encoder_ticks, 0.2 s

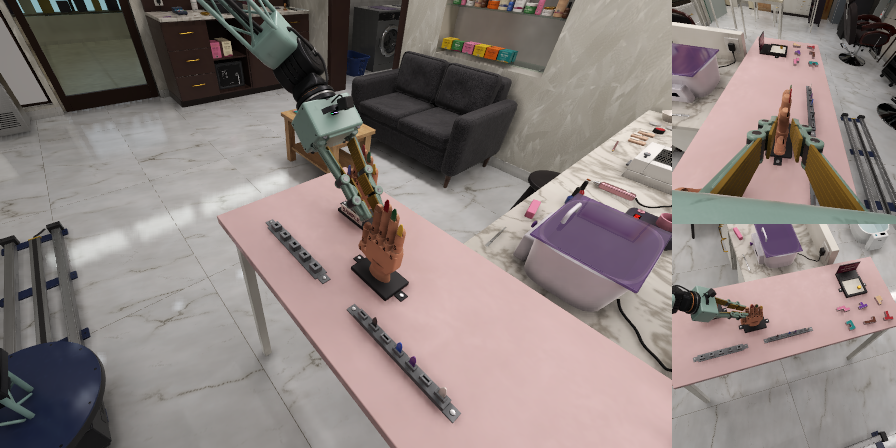R joints 17 65 70 -68 52 -58, 963 -534 997, 1 -76 -65, -100 0 -1, 27. Torso joints 265. Camera 571 -895 1395, 49 58 -65, 79 -62 3
2237,2793,2844,1280,2635,1387,27,265

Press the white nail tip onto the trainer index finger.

2223,2770,2868,1287,2643,1393,27,265
